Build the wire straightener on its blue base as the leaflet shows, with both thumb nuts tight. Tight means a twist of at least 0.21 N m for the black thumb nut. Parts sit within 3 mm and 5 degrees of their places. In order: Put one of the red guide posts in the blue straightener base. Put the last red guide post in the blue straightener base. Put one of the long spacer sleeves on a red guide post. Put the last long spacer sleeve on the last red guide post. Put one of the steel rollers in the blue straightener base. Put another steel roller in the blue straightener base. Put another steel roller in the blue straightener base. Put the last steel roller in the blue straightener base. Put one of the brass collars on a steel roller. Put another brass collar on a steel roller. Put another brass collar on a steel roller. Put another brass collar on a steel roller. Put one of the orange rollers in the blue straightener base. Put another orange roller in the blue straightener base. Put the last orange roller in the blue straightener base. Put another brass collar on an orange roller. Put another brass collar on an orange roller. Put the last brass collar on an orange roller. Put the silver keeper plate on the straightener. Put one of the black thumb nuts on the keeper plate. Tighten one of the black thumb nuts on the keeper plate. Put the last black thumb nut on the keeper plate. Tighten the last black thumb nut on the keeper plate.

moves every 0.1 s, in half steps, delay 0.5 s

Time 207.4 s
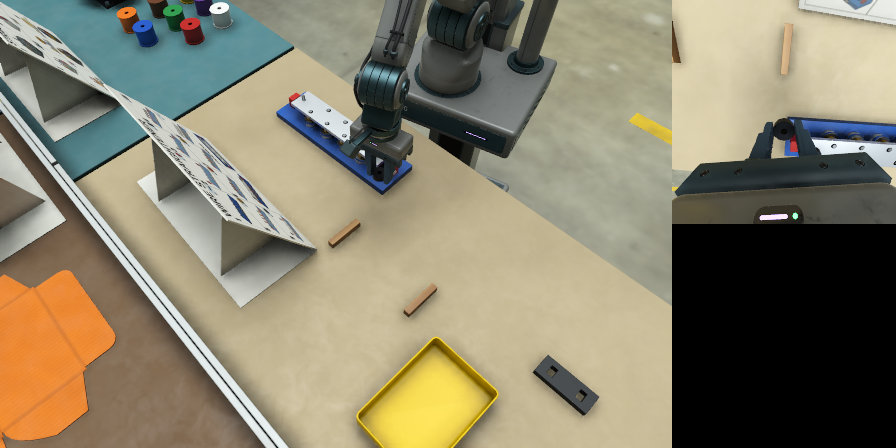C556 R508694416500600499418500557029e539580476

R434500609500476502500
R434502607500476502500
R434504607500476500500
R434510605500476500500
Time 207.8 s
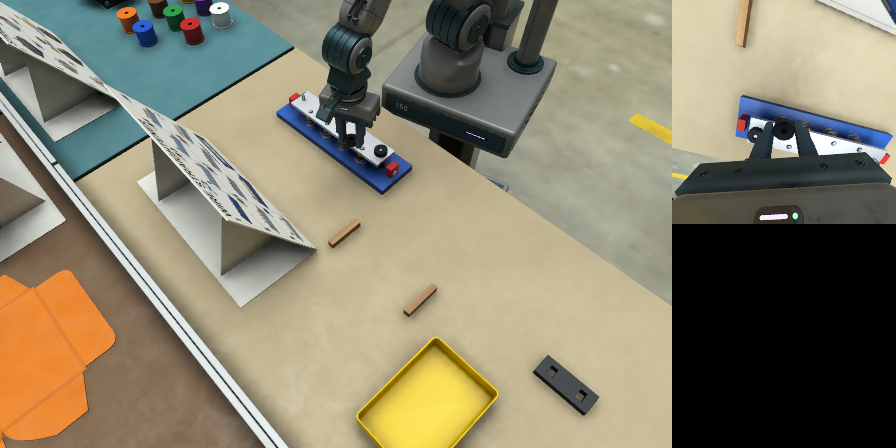C556 R494693438501600500409501541029e539577487

R439514598500478502500
R457516571502484502500
R474518543502492502500
R486514519502496500500
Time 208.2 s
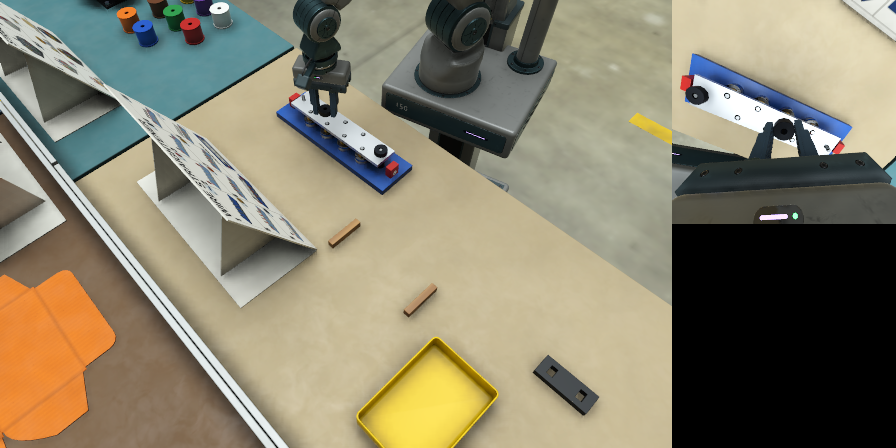C556 R480693461500600499403500524029e538576493

R493508511500498500500
hold
hold
hold
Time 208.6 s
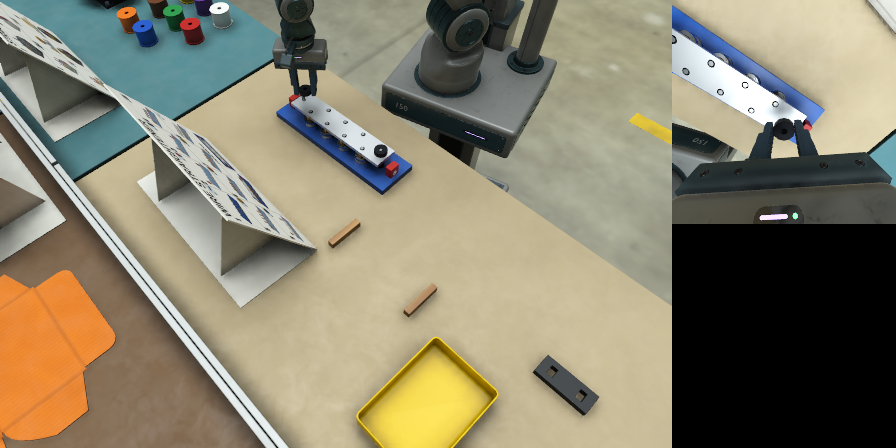C556 R469697479500600500401500511029e532577496

R500502504
R501504508
R501506506
R500508500
